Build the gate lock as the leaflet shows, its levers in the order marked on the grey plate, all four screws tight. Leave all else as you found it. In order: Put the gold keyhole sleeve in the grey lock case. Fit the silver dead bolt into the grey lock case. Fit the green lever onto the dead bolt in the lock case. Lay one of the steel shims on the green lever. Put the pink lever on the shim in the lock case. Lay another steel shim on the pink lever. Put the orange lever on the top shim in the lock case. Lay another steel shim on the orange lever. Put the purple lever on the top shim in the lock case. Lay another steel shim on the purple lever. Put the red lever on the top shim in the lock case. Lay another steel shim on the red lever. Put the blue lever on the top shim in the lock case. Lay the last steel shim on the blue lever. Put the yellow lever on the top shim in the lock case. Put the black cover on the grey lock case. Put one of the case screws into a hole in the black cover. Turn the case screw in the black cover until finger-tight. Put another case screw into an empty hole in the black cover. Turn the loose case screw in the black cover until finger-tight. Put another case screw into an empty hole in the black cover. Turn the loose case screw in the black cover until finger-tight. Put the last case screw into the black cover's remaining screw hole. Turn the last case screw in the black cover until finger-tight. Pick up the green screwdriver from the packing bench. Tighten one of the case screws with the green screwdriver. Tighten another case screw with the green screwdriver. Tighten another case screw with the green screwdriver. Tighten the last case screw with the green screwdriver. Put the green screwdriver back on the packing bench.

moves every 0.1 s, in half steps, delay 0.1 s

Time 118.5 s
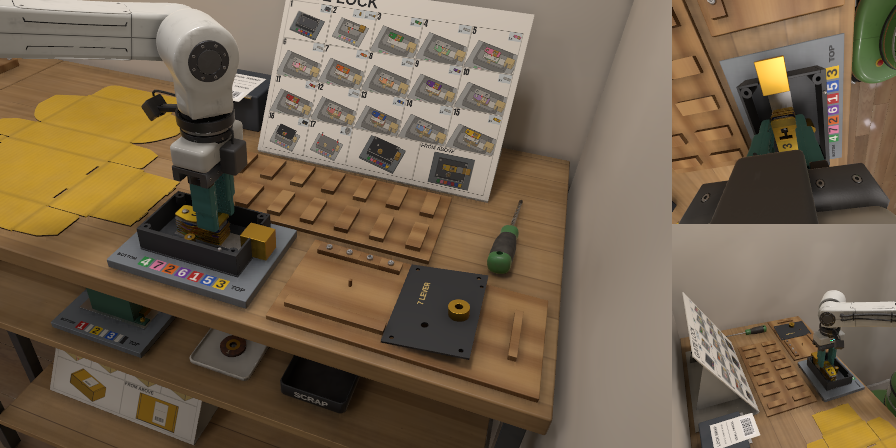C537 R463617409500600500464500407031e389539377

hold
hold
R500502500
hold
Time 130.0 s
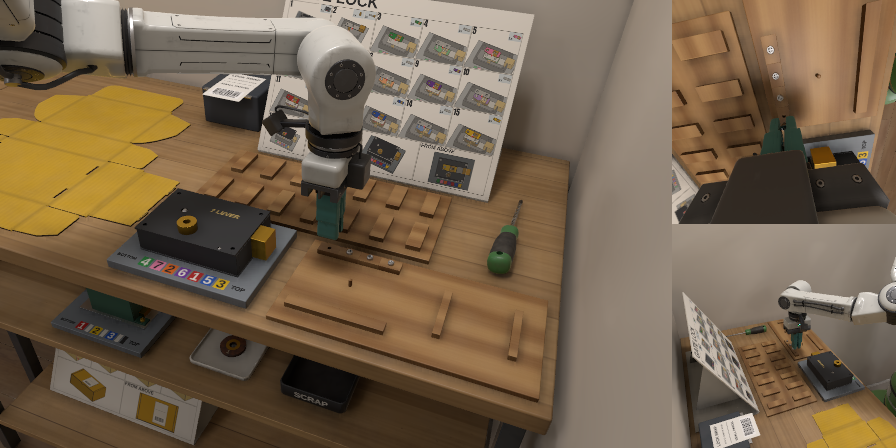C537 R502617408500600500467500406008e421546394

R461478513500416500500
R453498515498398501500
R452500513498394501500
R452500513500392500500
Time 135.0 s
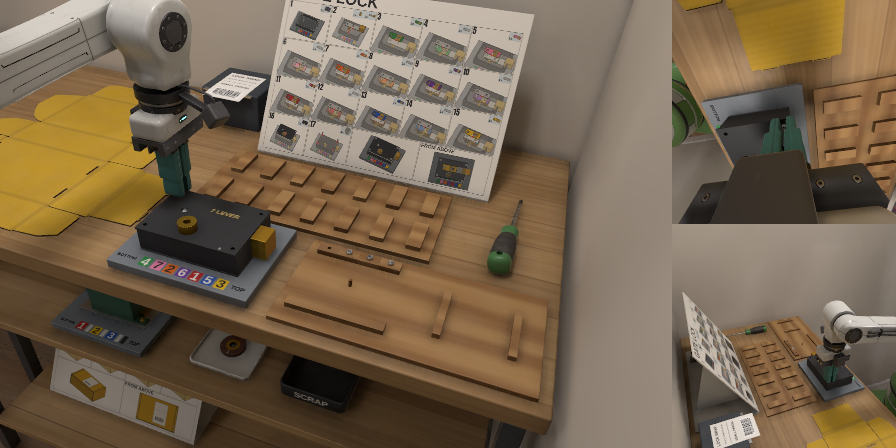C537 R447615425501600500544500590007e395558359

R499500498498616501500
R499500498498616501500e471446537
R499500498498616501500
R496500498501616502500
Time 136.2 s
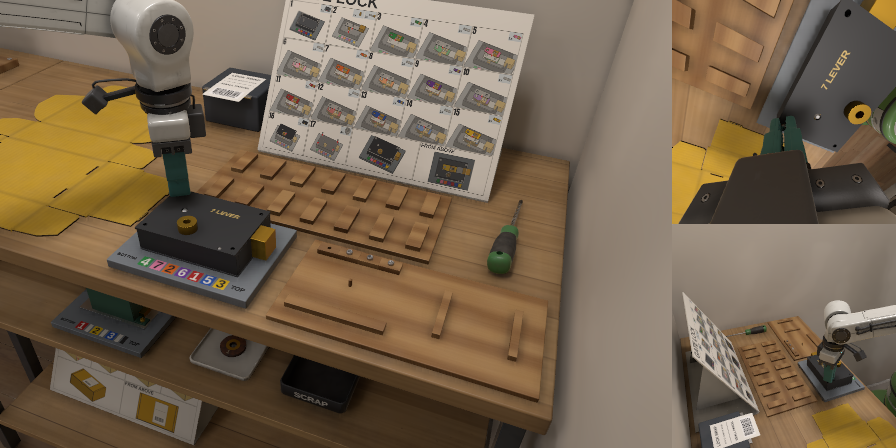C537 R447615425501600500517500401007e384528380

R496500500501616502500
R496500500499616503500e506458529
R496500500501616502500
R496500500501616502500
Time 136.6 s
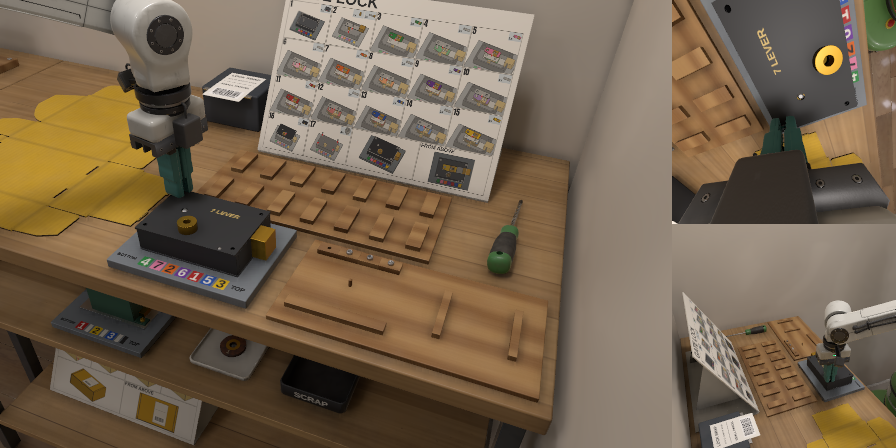C537 R447615424501600500430500429007e385518386

R496500500501616502500
R496500500501614502510e509466523
R496500500501614502506
R497500502501600502500
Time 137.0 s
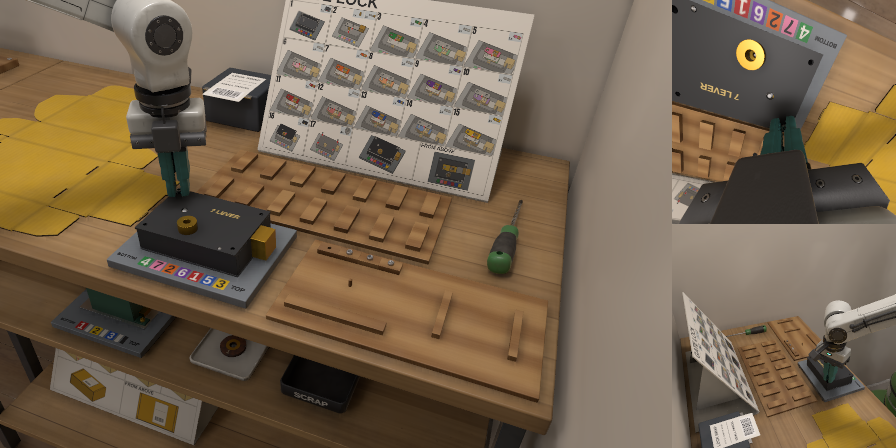C537 R447615424501600500400501504007e386512390

R497500502500524500500
R500498500500438500500
R500498500500394500500e494520487
R502500499500386500500
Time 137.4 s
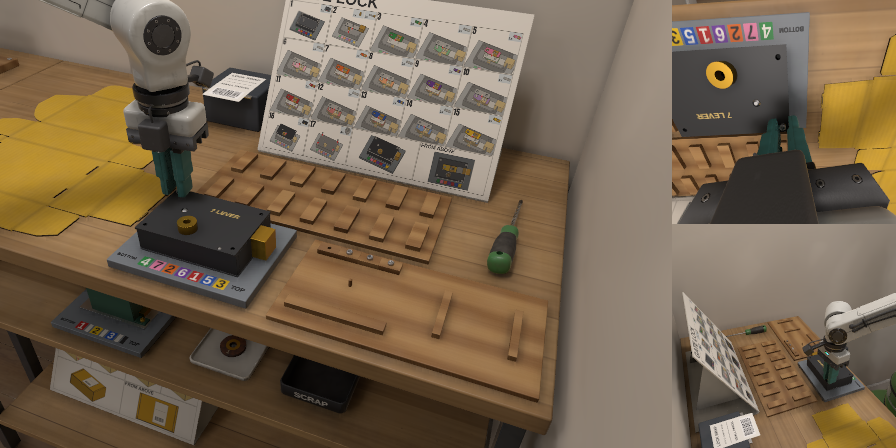C537 R447615425500600500401500513013e386512390

R502500499500386500500
R499500498500384500500
R499500498500384500500e495532480
R500500500498386501500
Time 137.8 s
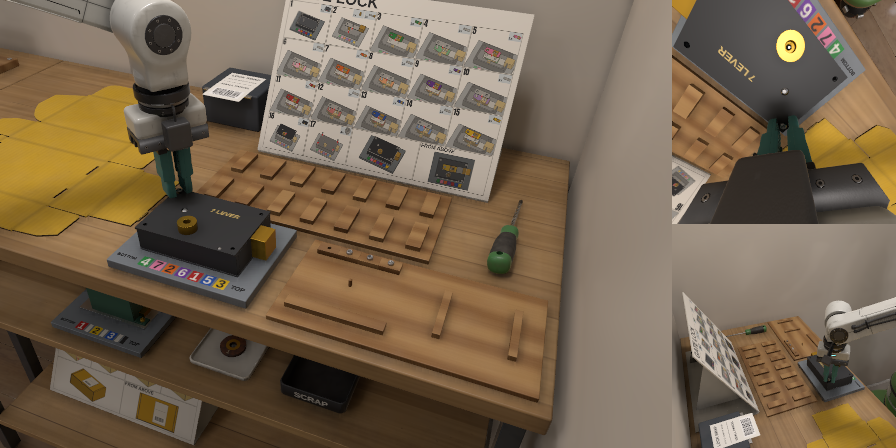C537 R447615425500600500424500435013e384518386

R500500500498386501500
R500500500500384500500
R502500499501384502500e500536477
R502500499501386502500
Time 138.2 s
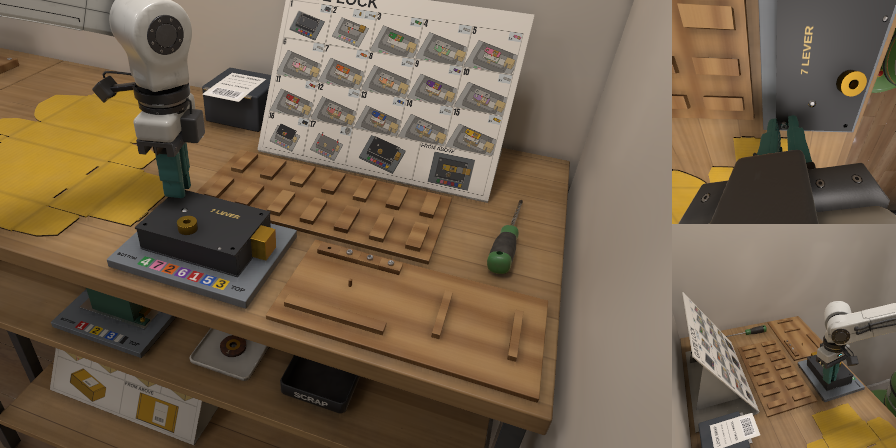C537 R447615425500600500508500400013e384528380

R500500500500386500500
R500500500500386500500e504542472
R500500500500386500500
R500500500500386500500
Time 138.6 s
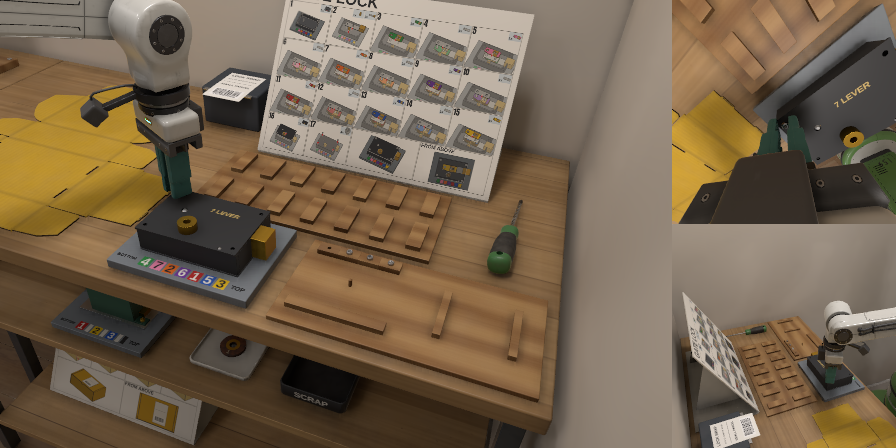C537 R447615425500600500572500431013e384535375

R500500500500384500500e513544471
R502500499500384500500
R502500499500386500500
R500500500500386500500
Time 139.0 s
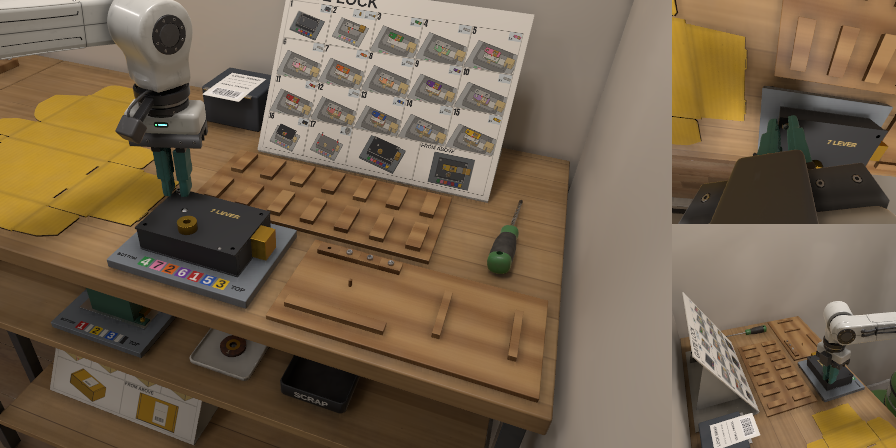C537 R447615425501600500598500519013e388547367

R500500500500386500500e526546470
R500500500498386501500
R500498500498386501500
R500500500501384502500e539548469
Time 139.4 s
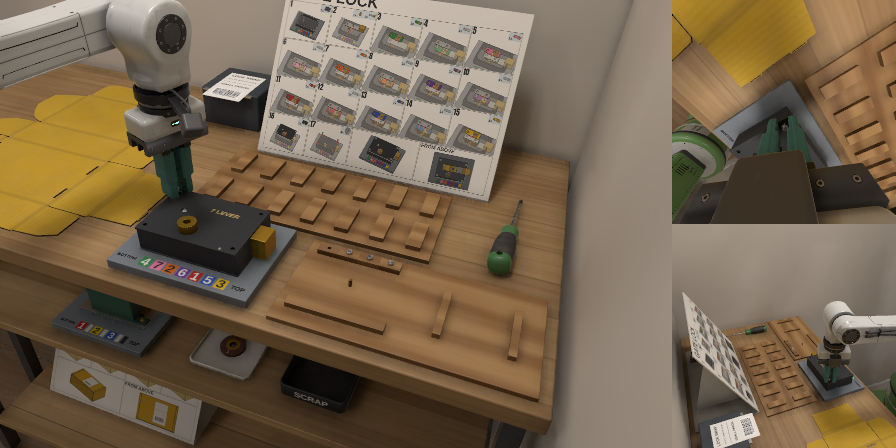C537 R447615425500600500561500579013e392555362

R499500498501384502500
R502500499500386500487
R502500499500386500500e550542471
R500500500501394502500
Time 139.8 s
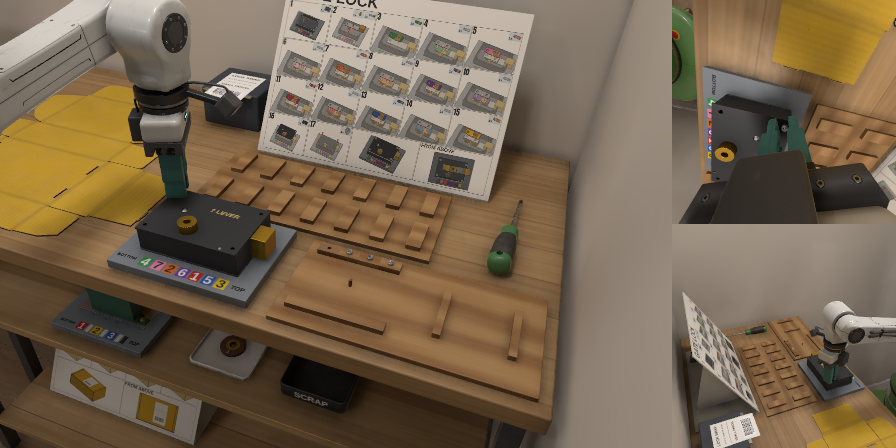C537 R447615425501600500481500598013e402565355

R500498500501432502500
hold
R498500501500496500500
hold
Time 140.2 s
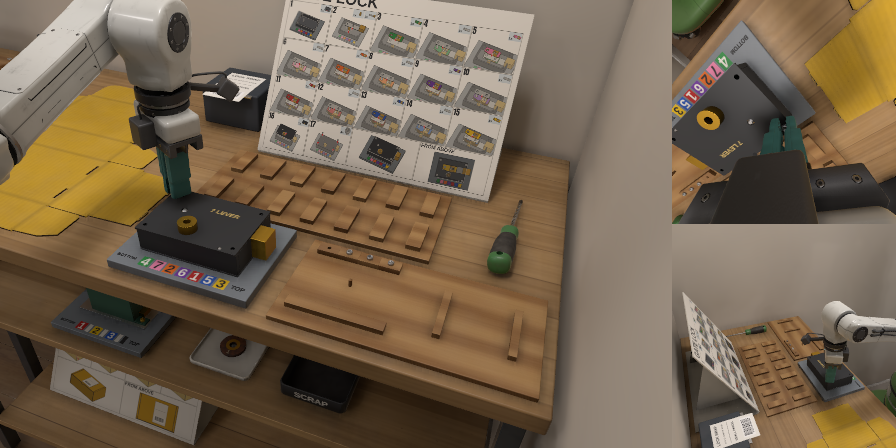C537 R447616424500600500435500576008e409570351

hold
hold
hold
R501500502500548500500e471480513
R499500503500596500500
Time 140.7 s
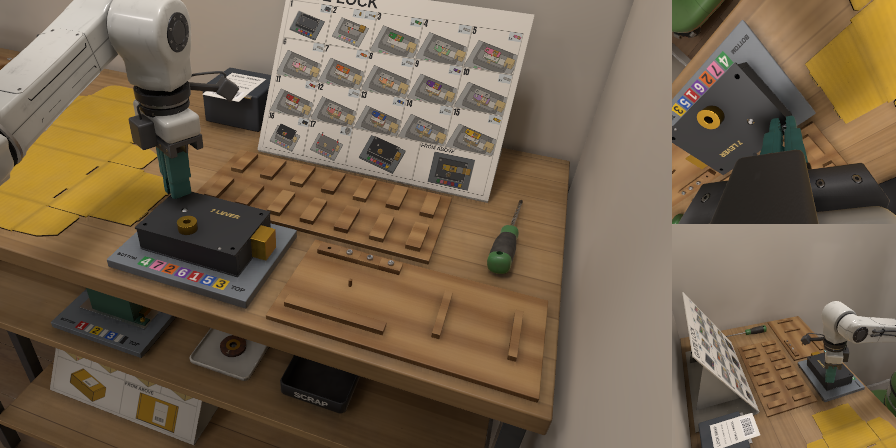C537 R447616424500600500444500583008e407569352

R498500501500616500500e442454531
R500498500502618499500
R500498500500618500500
R500498500500618500500e454446536
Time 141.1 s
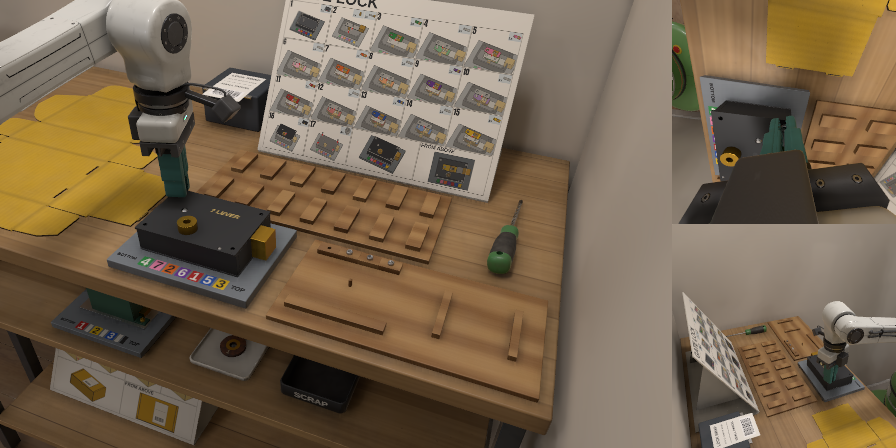C537 R447616425500600500514500599008e399562357

R499498498500616500500
R499498498500616500500
R499498498500616500500e468446536
R499498498499616503500
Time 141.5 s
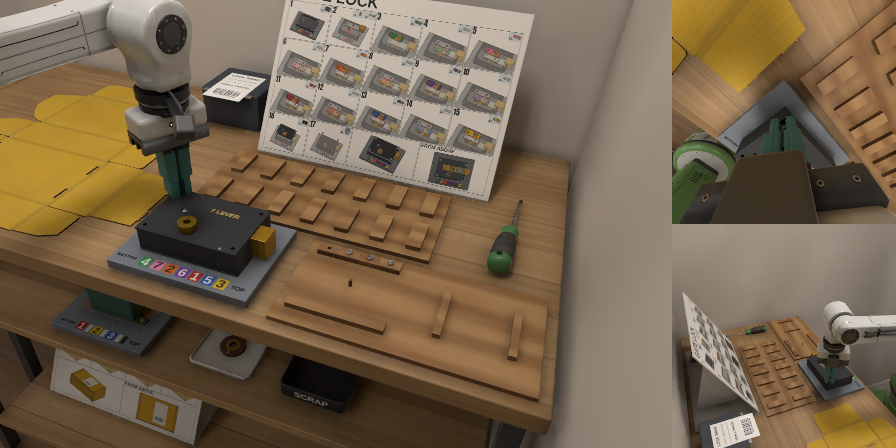C537 R447616425501600500583499556008e391552363

R498498497499616503500
R498498497500616500500
R498498497498616501500e481446533
R498498497499616503500
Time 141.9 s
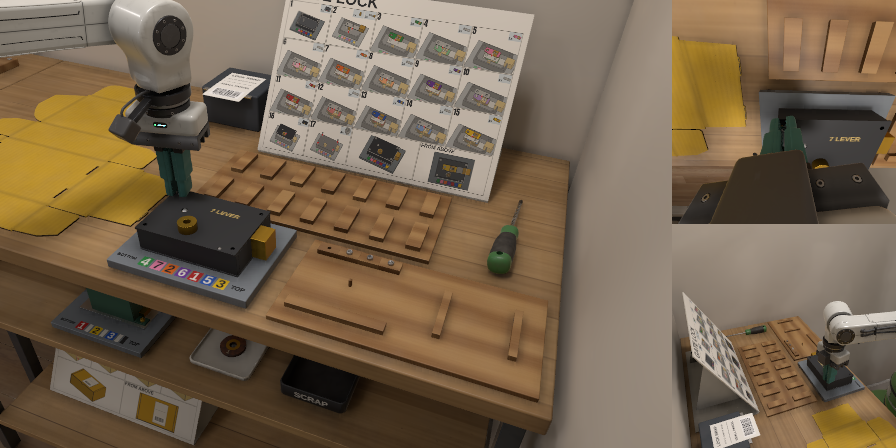C537 R447616425501600500594499465008e385539372

R495498496499616503500
R495498496498616501500
R495498496499616503500e493450530
R494498499499616503500
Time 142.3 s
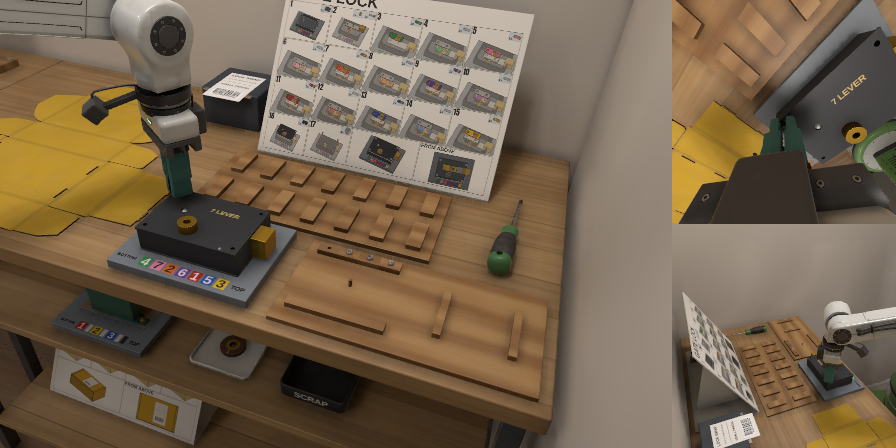C537 R448616425501600500546500411008e384532377

R494498499499616503500
R494498499501616502500
R493498500501616502500e502456527
R493498500501614502500
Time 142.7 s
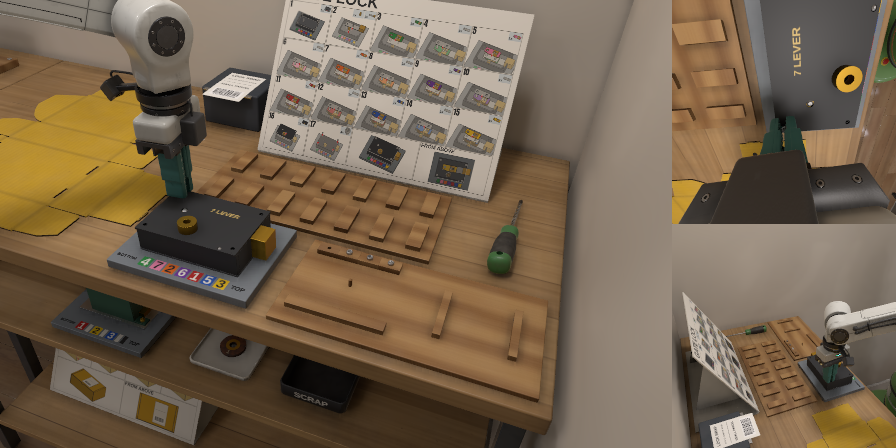C537 R448616424501600500464500407008e384524383

R494498501501614502500
R494498501501616502500
R494498501501616502500
R495498503501616502510e510464524
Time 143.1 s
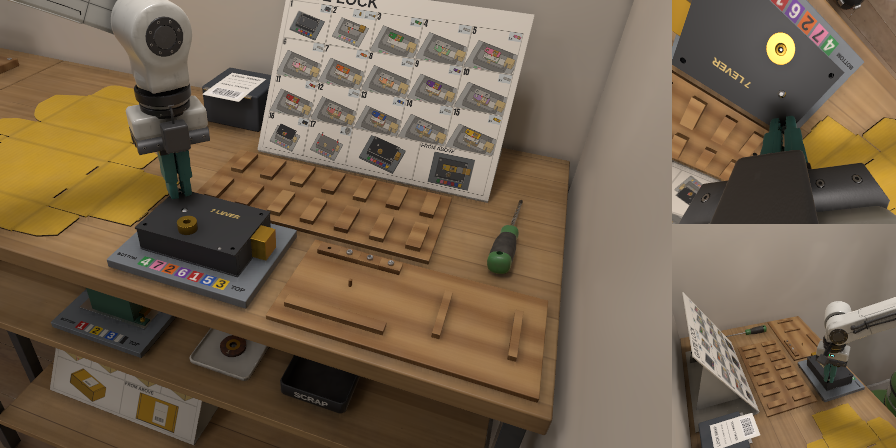C537 R447616424501600500404501474008e385515388

R495498503501616502506
R497498502501600502500
R497498502501522502500
R497498502501438502500e496508493
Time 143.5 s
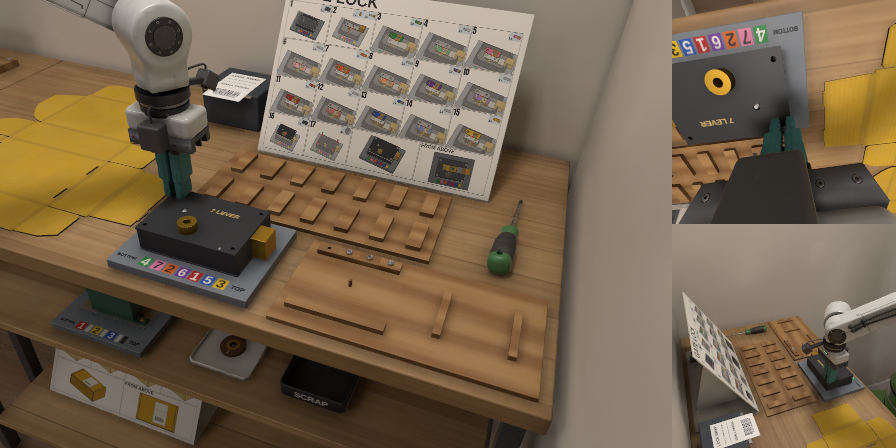C537 R447616424500600499406500534012e387511391

R500498500501396502500
R500498500501386502500
R500500500500384500500
R500500500500384500500e493528481
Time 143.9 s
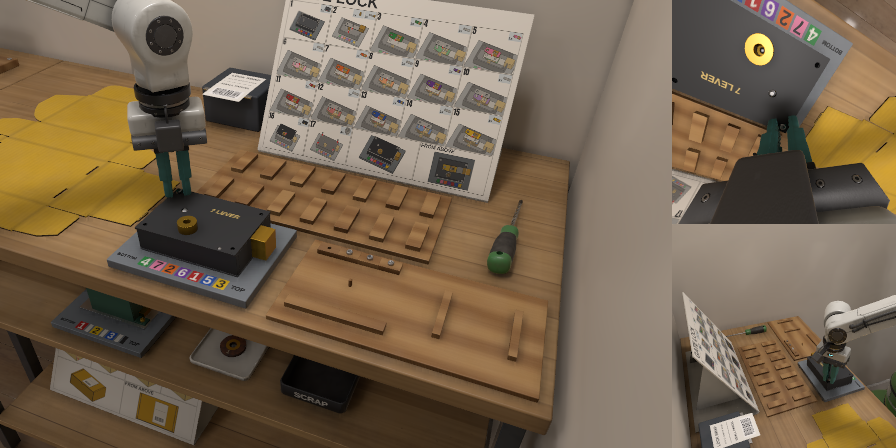C537 R447615425500600500407500462014e386515389

R500500500500386500500
R502500499500386500500
R500500500501386502500
R500500500501386502500e496532479
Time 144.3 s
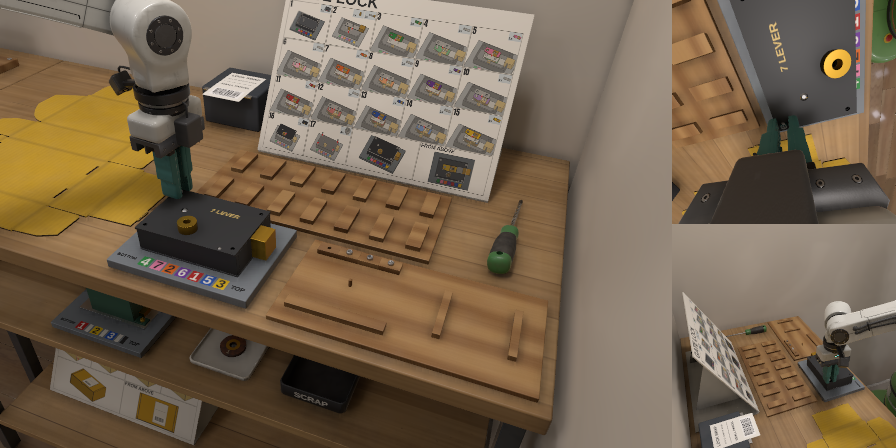C537 R447615425500600500476500403014e384523383

R500500500500384500500
R499500498500384500500
R502498499500386500500
R500498500500386500500e504536476
